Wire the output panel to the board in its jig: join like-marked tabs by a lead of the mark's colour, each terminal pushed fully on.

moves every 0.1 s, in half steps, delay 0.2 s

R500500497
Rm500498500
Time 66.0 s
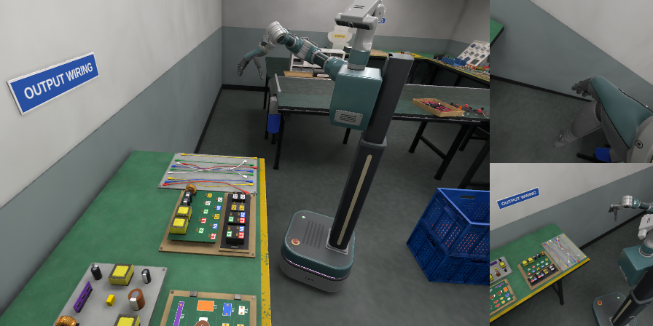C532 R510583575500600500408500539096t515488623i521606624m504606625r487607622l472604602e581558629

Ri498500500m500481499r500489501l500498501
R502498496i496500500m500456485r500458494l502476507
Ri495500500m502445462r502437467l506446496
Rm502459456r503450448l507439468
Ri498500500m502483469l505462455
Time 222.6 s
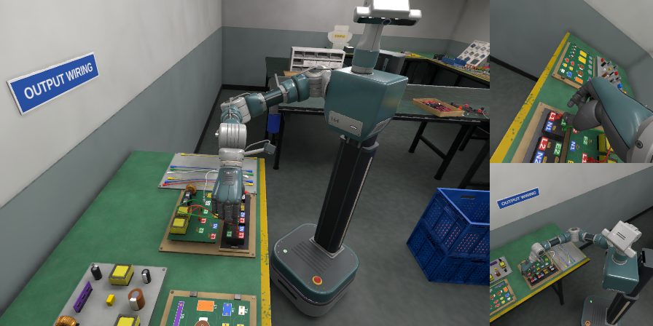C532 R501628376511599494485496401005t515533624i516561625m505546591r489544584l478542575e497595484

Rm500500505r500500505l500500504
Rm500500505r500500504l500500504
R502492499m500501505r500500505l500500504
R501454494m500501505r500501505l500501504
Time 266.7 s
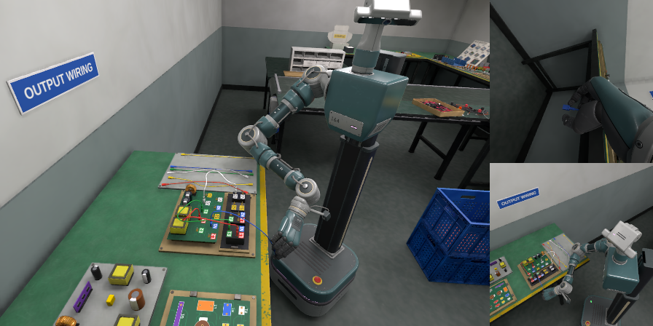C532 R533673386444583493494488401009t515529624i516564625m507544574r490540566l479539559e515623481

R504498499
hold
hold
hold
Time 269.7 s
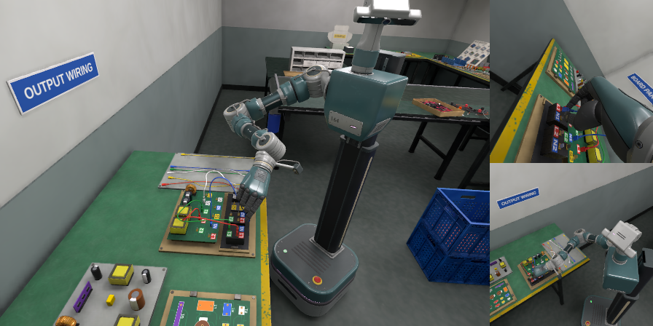C532 R504635385465589470489464407000t515535624i516556625m507545563r490542556l478541551e499606501

R482502499
hold
hold
hold
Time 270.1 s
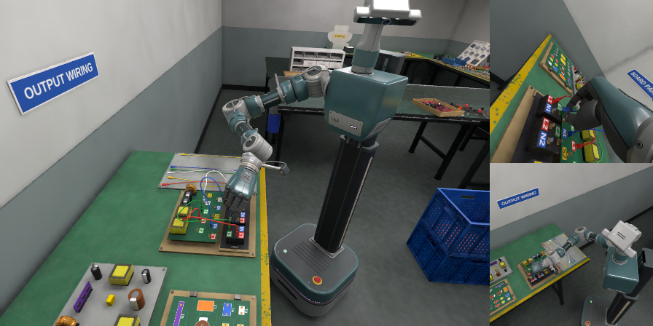C532 R499635385465589470489464407000t515535624i516556625m507545563r490542556l478541551e498604503

hold
hold
R506500501
hold
R503500500
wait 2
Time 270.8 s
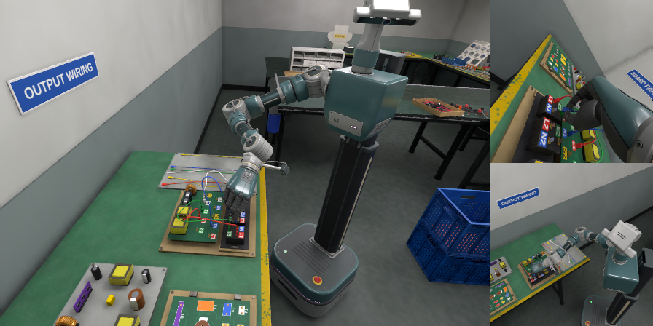C532 R499635385465589470489464407000t515535624i516556625m507545563r490542556l478541551e498604503

R508512497
R512522493
R512520493
R508508497500500497500
R504500499501496484500
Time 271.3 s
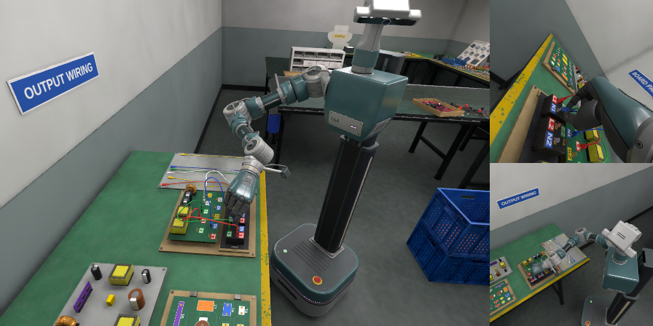C532 R500639384465589470489464407000t515535624i516556625m507545563r490542556l478541551e499607502

R504498499501492472500
R504498499500490464500
R506498501501490462500
R506500501502490460500
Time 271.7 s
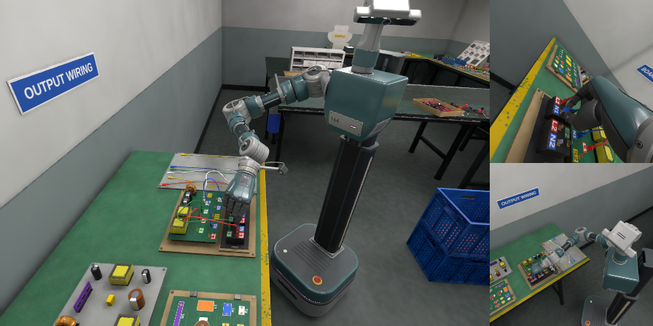C532 R501639384482593469487466407000t513536624i516556625m507545563r490542556l478541551e497603503

R504500499502492463500
R503500500501494479500
R504502499499498493500
hold
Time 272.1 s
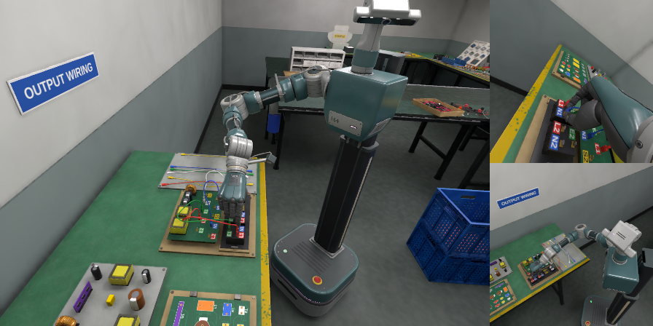C532 R502639384507595469485470406000t513536624i516556625m507545563r490542556l478541551e495598504

hold
R506504498502512499500t503513496i502486495r500501500
R505506496502522499500t503514495
R505510496500516500500i503485494
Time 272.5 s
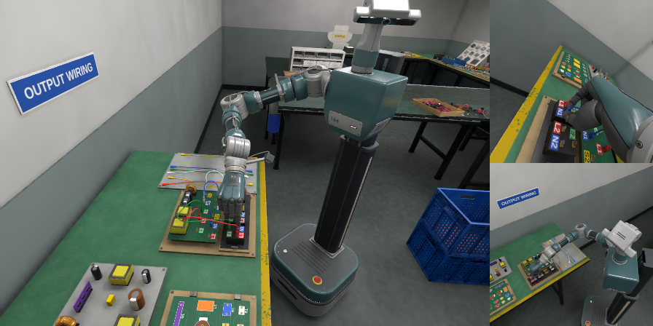C532 R502639384507595469482470406000t513536624i516556625m507545563r490542556l478541551e496599504

R503512498t504515495
R503512498501502502500
hold
hold
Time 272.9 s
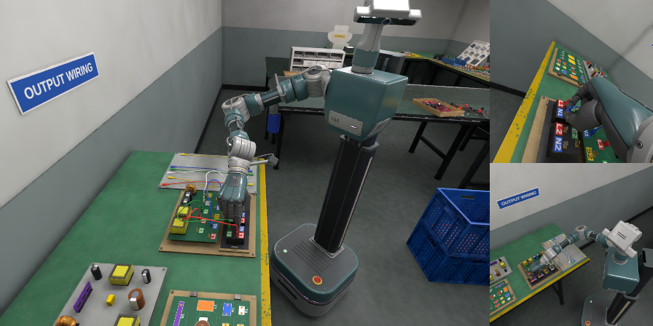C532 R502640384504595468475470408000t513536623i517555625m507545563r490543556l478541551e497602503

hold
R503510498500484500500t504518494i502482492
R502510499500470500500t505525490i504475488
R499510498500476500500t505526489i505474487
R500514500501488502500
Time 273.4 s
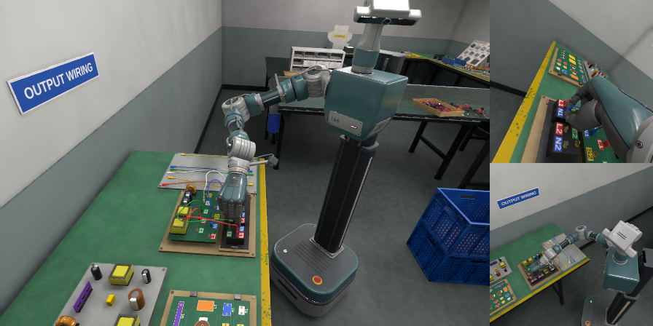C532 R502640384506595468482470406000t513536623i516555625m507545563r490543556l478541551e495599503

R503516500t505527489
R503520500
hold
hold
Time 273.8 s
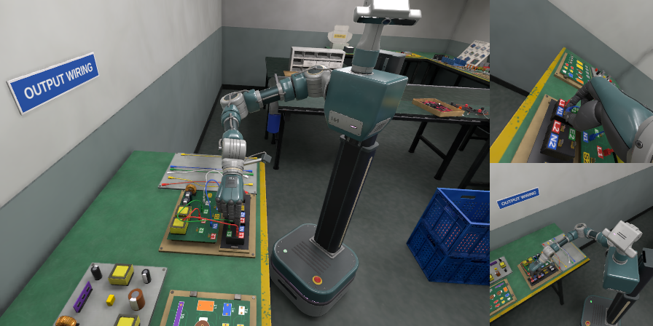C532 R501640384509595469490470405000t513536624i516555625m507545563r490543556l478541551e495597503

hold
R504506499t504524490i504477489m500500501l500500501
R504498499t503514496i502488495m499501503r500498503l500500503
R503498500t502502500i500501500m500497507r500499505l501498507
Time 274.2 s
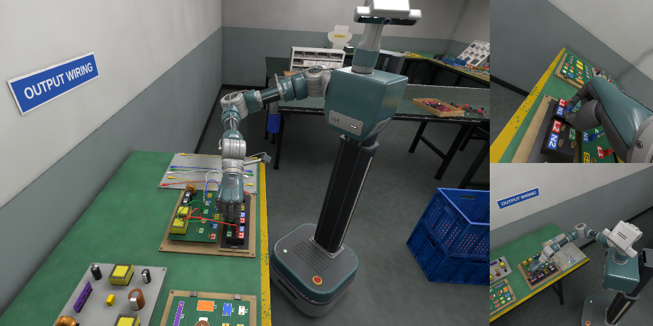C532 R501640384509595469490469405000t514536624i516555625m507545563r490543556l478541551e495597503

Rt501498501i498505501m500497508r500498506l500499505
Rt501498500i499506500m500499508
R504500499500500500500m499501506l500500502
Rt501499500i500502500r500500502
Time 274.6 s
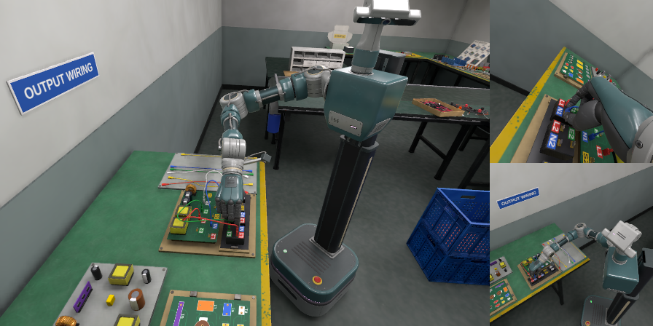C532 R501640384509595469490470405001t514534624i516558626m507542570r490541562l478540557e495597503

Rt501500500m500501504
Rm500501503r500500502
R503498498504500499500r500500502l501499501
R502492496517502499500i500499500
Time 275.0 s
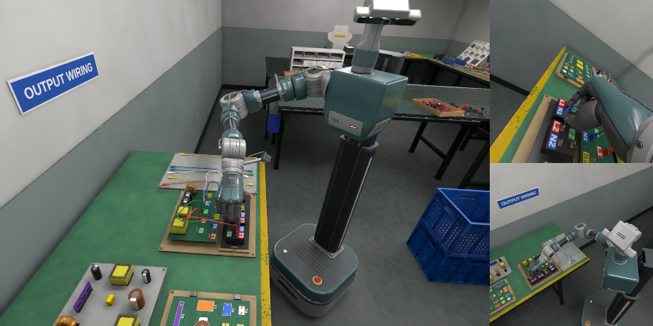C532 R501640384509595469490470405004t515533624i516561625m506543575r490541564l478540559e495597503

R501488494529504498500
R501486494535506496500m500500499e493458452
R502488496532506496500
R502490499i499502500
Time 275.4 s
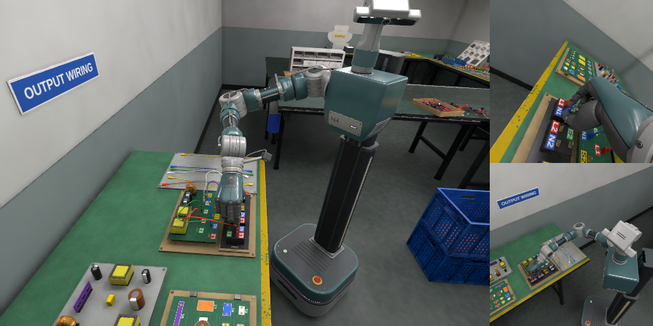C532 R501638384510598483487484402004t515533624i516559625m506544577r490540566l479539560e494591496

Rm500500499
hold
hold
Rm500499499
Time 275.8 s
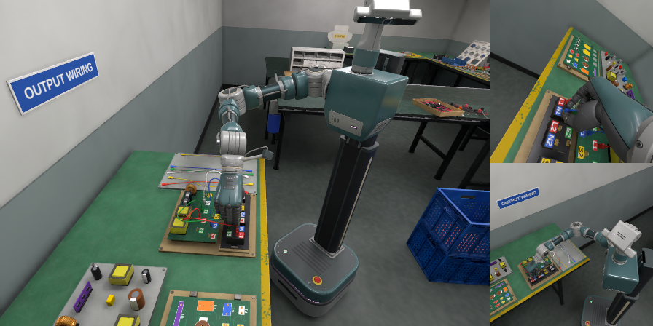C532 R501637384512599493485495401004t515533624i516559625m506544575r490540566l479539560e493589493

Ri500502501
Rt499505500i500497500
R503500500t500505500i501496500
R504500502500502500500i501494500
Rt500499500i500495500
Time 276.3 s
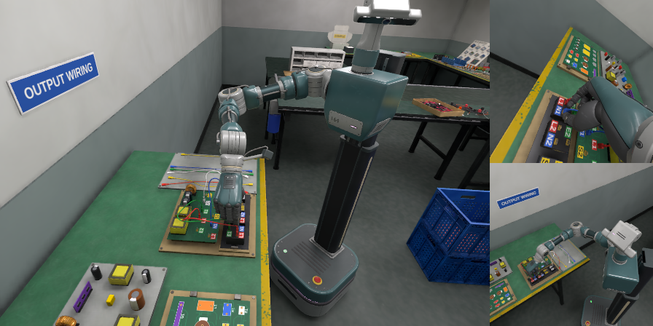C532 R501637384512599493485495401001t515535624i516559626m506543574r490540566l479539560e493589493

Rt500502499i500497499
Rt501508498i501493497m500500499r500500499l500500499
R503502500t501509498i501493497m500500497r500500497l500500498
R503502498l500500497
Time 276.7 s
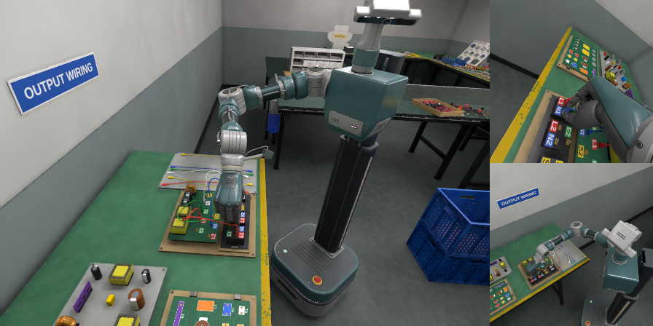C532 R501637384512599493484495401000t515537624i516556626m506543574r490540566l479539560e493589493

R504502495t501509497i501492497m500500497r500500497
R502504496t501510497i502491497m500500497r500500497l501501497
R502508499t501511497i502490497m500500497
R503512500m500500497r500500497l501501498
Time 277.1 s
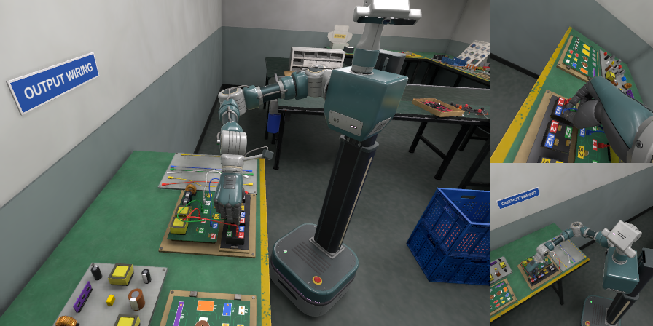C532 R501637383512599493484495401000t515539624i516555625m506544571r491540562l479539557e494589493

R503516500i501490496m500500497l500500498
R504520502501500502500i501489496m500500497r499500497l500500498
R502524503
R502528503m500500497r500501498l500501498
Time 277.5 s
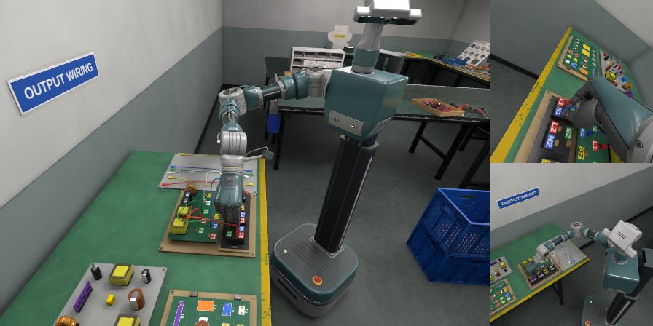C532 R501637383512599492484494401000t515540624i516555625m506544567r491540559l479540554e494589493

R501528502
hold
Rt500507498i501493498m500501500r499502500l500501500
hold
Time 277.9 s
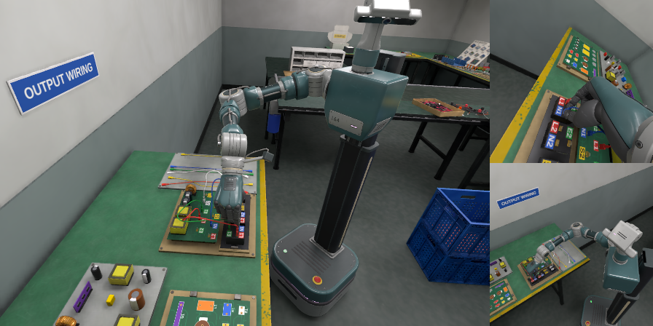C532 R501638383511599492484494401000t515539624i516555625m506544564r490541557l479541551e494590493

Rm500500502r500500502l500500502
hold
R504514502t501505498i501494498m500500502l501499502
R503498500t500500499i500499499m500500502r500499504l501499504
R503494500t500495500i500504500m500499507l500500503
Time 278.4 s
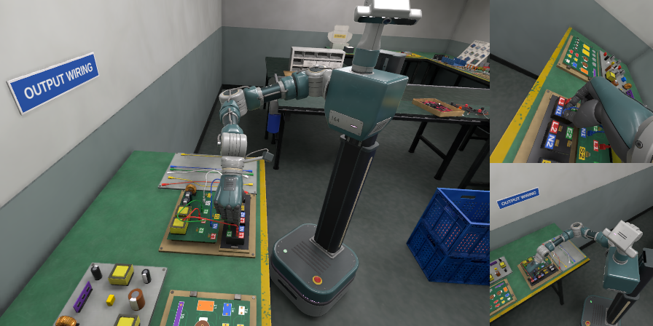C532 R501638383511599492484494401000t515539624i516555626m506544566r490542559l478541553e494590493

R503494500t500495500i499505500l500500503
Rt500495500i499506500m500500505r500500502
Rt500497500r500500502l500500502
Rt500499500i499505500m500500502r500500502
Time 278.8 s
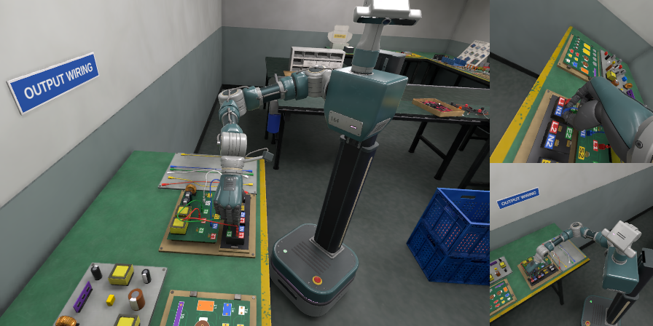C532 R501638383511599493484495401001t515534624i516558625m506543573r490541563l479540557e494589493

Ri499505501r500500502l500499501
Rr500500502
R503500500l500499501
R503502500i499504501
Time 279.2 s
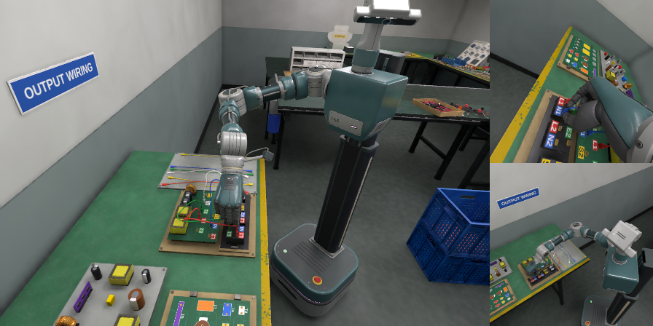C532 R501638383511599493484495401004t515533624i516560625m506543574r490541565l478540559e494589493

R503502500l501500501
hold
hold
R503490500
R502474499
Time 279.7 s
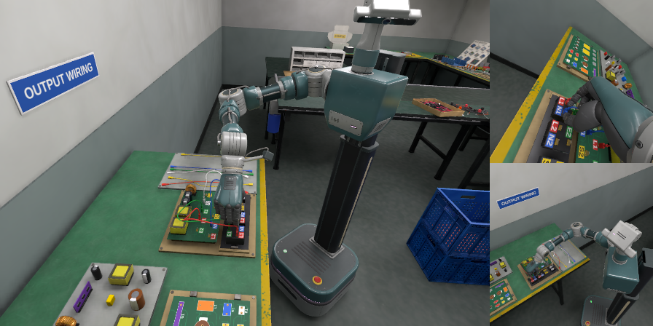C532 R501638384511599493484495401004t515533624i515561626m506543575r490541566l479539560e494590493

R502454493
R504446492i500499500
R504462495i500498500
Ri500497499
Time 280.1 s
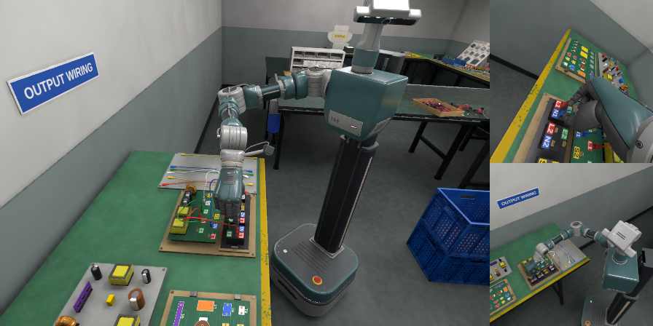C532 R501630383511599493484495401005t515533624i515563626m506543575r490541566l479539560e493586492

hold
R502500499i500499500
Rm499498500r500498499l501499500
Rm499501503r499500503l500500502
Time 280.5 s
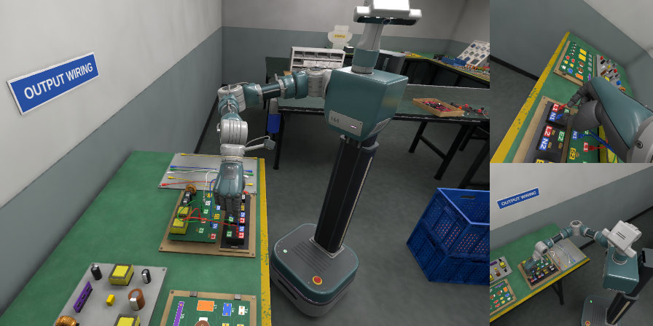C532 R501628382511599493484495401004t515533624i515560626m506543575r490540566l479539560e493585492

Rm500501503
Rm500501503r499500503l500500502
Rm500501503r499500503l500500502
Rm500501503l500500502
Rm500501503r500501503l500500502
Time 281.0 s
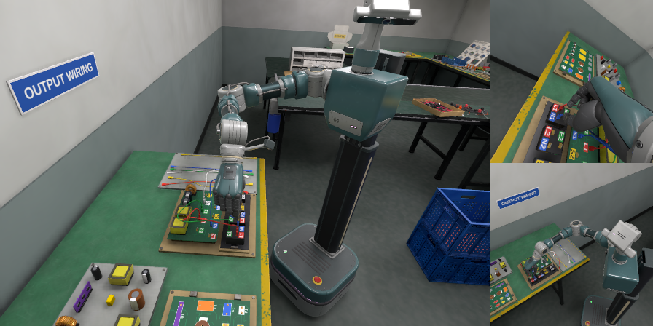C532 R501628382511599493484495401004t515533624i515560626m506544578r489540570l479539562e493585492

Rm500501503r500501503l500500502
Rm500501503r500501503l500500502
Rm500501503r500501503l500501502
Rm500501503r500501503l500501502
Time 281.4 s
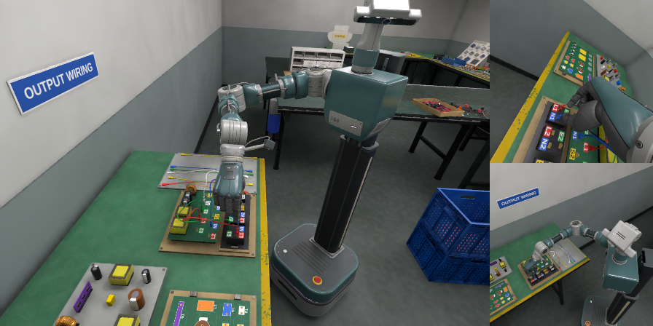C532 R501628382511599493484495401005t515533624i515560626m506545583r489541574l478539565e493585492

Rm499501503r500501503l500501502
Rm499502503r500501503l500501502
R503492500m500502503r500501503l500501502e497488500
R502456496r500501503l500501502
R501416492m500500502r500501503l500501502
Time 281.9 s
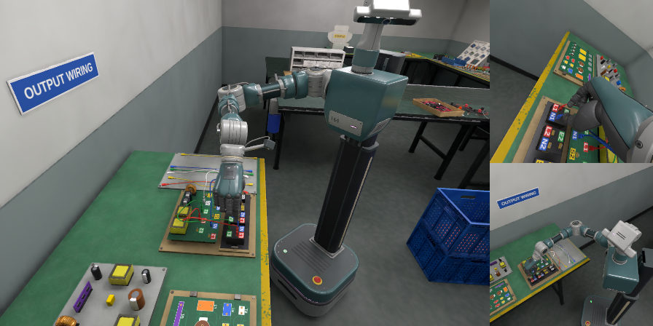C532 R501628382511599493484495401006t515533624i515560626m505547586r489542578l478540568e493584492

R497398502r500501503l500501502
R487408523501498502500m500500501r500501503l500501502
R474440555502496503500m500500502r500502503l500501502
R464474581504496505500r500502503l500501502
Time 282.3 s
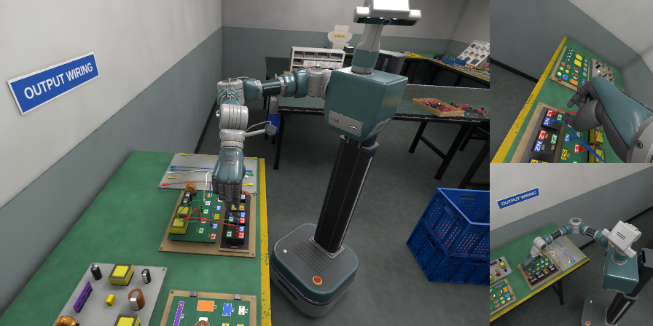C532 R500611382511599493484495401006t515533624i515560626m505547589r489543581l478542570e491576492

R461498593504496505500l499501502e493496586
R461506593504496505500m500500502r500500502l499501502e498498585
R461510593504494505500l500501502e503504586
R461510593504494505500r500500501l500501502e509504589
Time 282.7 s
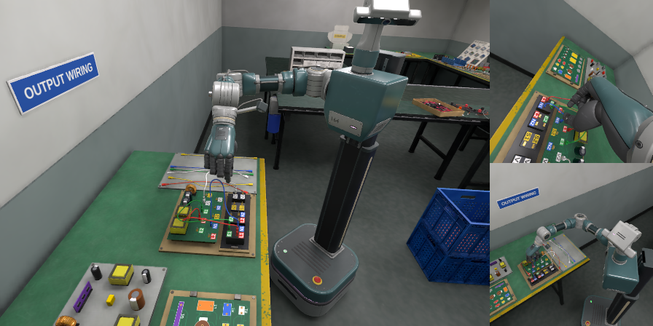C532 R492606400508600495487496401006t515533624i515560626m505547590r489545585l477543573e490574509

R461510593504496505500m500500502r500500501
R462510595504496505500l500500502
R462510595504496505500r500500501
R459510595504496505500m500500502r500500501
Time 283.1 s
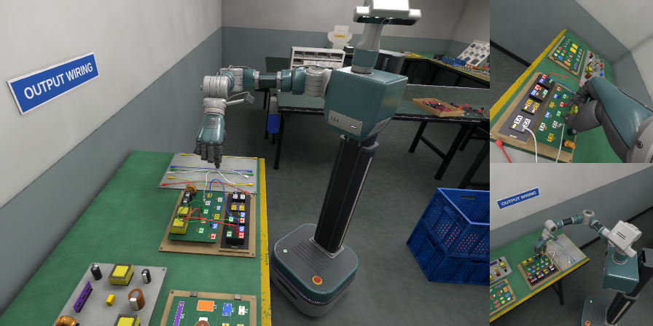C532 R483609420504600497491498400006t515533624i515560626m505547593r489545586l477544575e492575528

R459510595504494505500r500500501l500500501
R463508587504496505500r500500501l500500501
R479504554502498503500m500500502r500500501l500500501
R495502519r500500501l500500501
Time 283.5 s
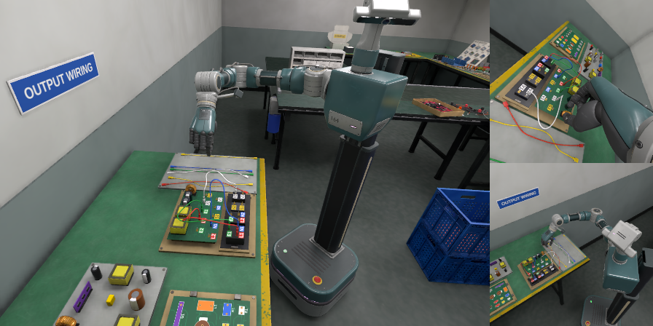C532 R474611441501600500495500400006t515533624i515560626m505547595r489545587l477544577e498575543

R502500499r500500501l500500501
Rm500500502r500500501l500500501
Rr500500501l500500501
Rr500500501l500500501
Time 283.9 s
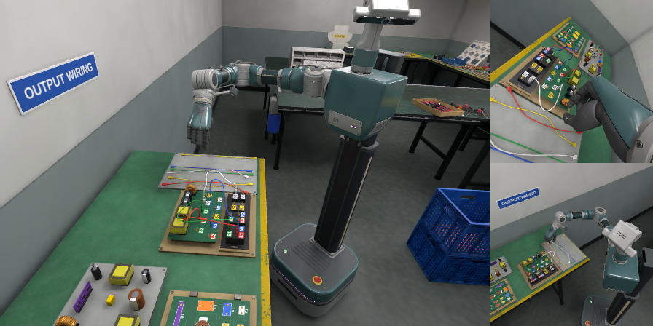C532 R472612445500600500495500400006t515533624i515560626m505547597r489545589l477543578e499575545

Rm500500502r500500501l500500501
R503496500r500500501l500500501
Rr500500501l500500501
Rm500500502r500500501l500500501
Rr500500501l500500501
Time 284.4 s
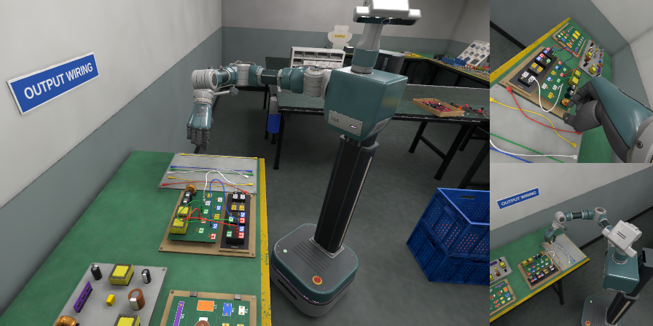C532 R472611446500600500495500400006t515533624i515560626m505547600r489545590l477543580e499575545

Rr500500501l500500501
Rm500500502r500500501l500500501
R500500497500498503500r500500501l500500501
R496504495499496506500r500500501l500500501
R492508493496494508500m500501502r500500501l500500501
R487510493494492512500r500500501l500500501e502520499
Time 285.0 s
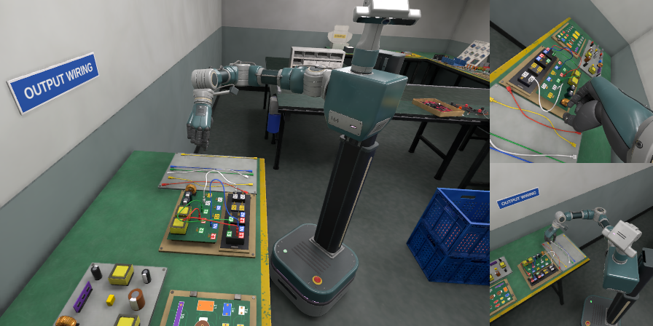C532 R471611445499600500496500400006t515533624i515560626m505547603r489545592l477543582e499575544

R482512493492492516500r500500501l501500501e502532496
R479518493492490519500m500500502r500500501l501501501e504536499
R472520494492490522500r500500501l501501501e507536502
R468522497493490523500r500500501l501501501e508542501
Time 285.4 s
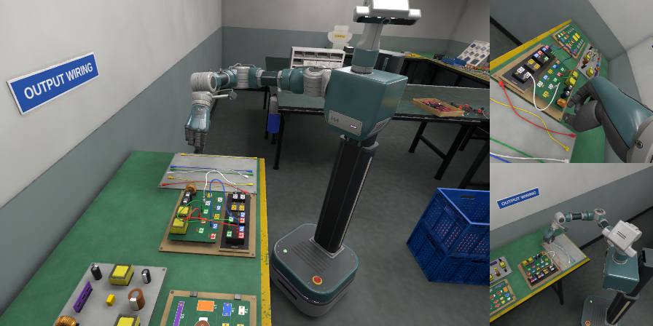C532 R467614444490599495502496400006t515533624i516560626m505548605r489545593l477543583e499580544

R464526503492490526500m500501502r500500501e512548503
R460528511494492528500r500500501l500500501e516548508
R458530517494494528500m500501502r500500501l500500501e519544511
R456530524496496528500m500501502r500500501l500500501e521546511
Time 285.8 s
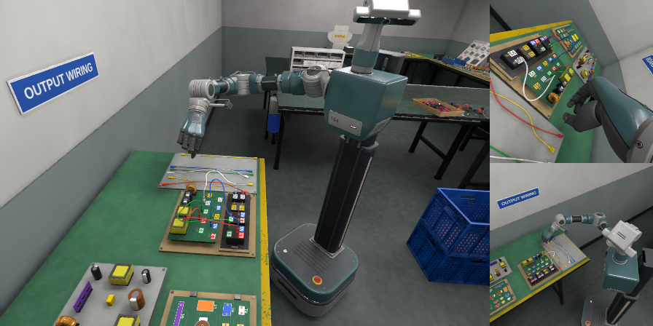C532 R459619443473596489511491401006t515533624i516560626m505548607r489545595l478544584e502590545

R456532531499498528500r500500501l500500501e524546512
R458532537501498527500m500501502r500500501l500500501e527544515
R460530543502500526500r500500501l500500501e528540516
R464528545504502522500m500501502r500500501l501501501e525532516
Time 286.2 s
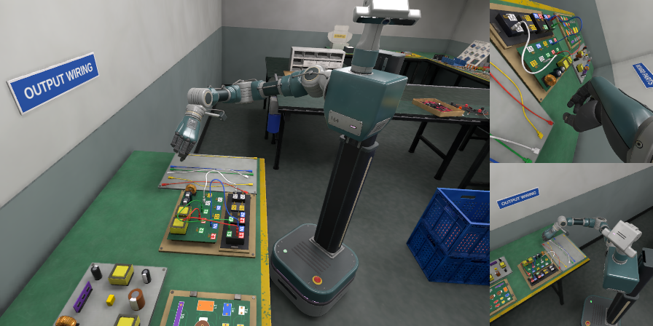C532 R448626449455588486516492402006t515533624i516561626m505548609r489545596l478544585e507599548

R469524544505502519500r500500501l502501501e524526514
R473520541505502516500m500501502r500500501l502501501e521522514
R481516535504502515500m500502502r500500501l503501501e519518511
R488512524503502510500r500500501l502501501e513512507
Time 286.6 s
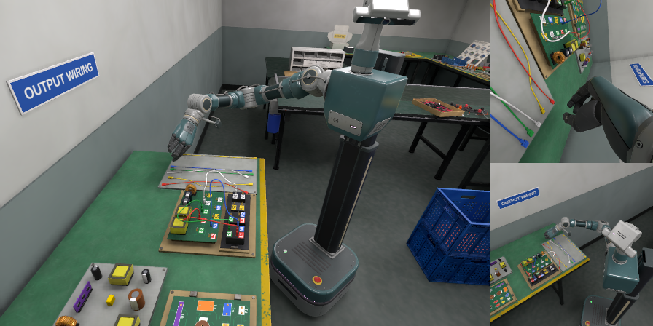C532 R439632459442580488516497401006t515533624i516561626m505549610r489545598l475543586e512605551

R495506514502502506500m500502502r500500501l501501501e508506504
R499502506502502503500r500500501l500501501
Rr500500501
Rm500501502r500500502l500500501
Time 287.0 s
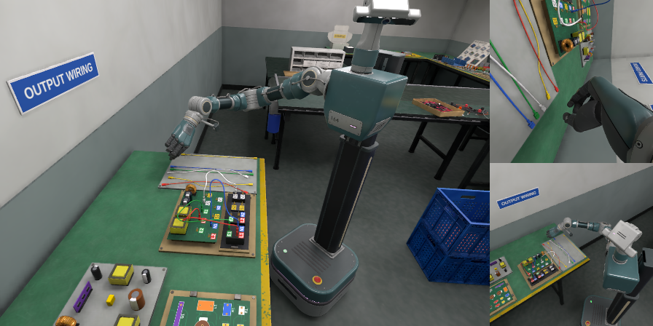C532 R436634464437577491515500401007t515533624i516561626m505550612r489546599l478545588e514607553

hold
Rt500502501i500496500m500495490r501494488l502494489
R504508499t500502500i500496499m501494461r501494465l501494471
R504520499t501508498i502492497r501496468l501496474
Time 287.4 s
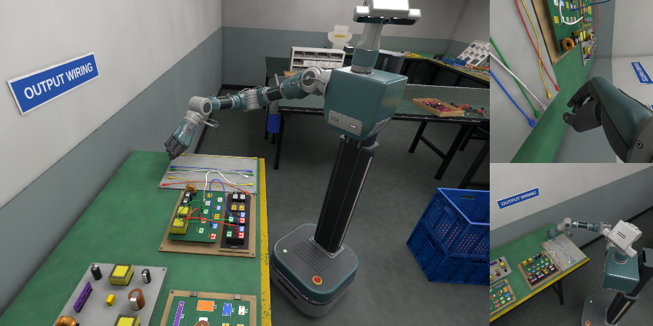C532 R436634464436577491515501401007t515533624i516561626m505550613r489545600l478545588e514607552

R504528499t500502500i501499500
R502528499t500505499i500497499
R502528499t500507498i500494498m501500497r500500497l500500497
R504528499t500500501i499501501m500500499r500501500l500500499
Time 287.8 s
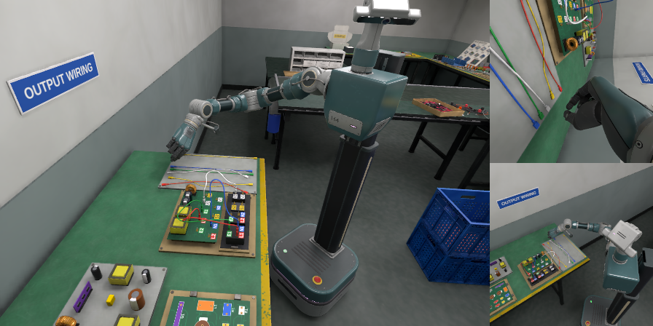C532 R437639464436577491515501401000t515538624i517555625m506544575r490540566l479539560e515609552

R504528499t500499500i500501500
R504526499t500501500i500499500m500500498r500501499l500500499
R504518499t500499501i500502501m500500501r500500501l500500501
Rt500498501
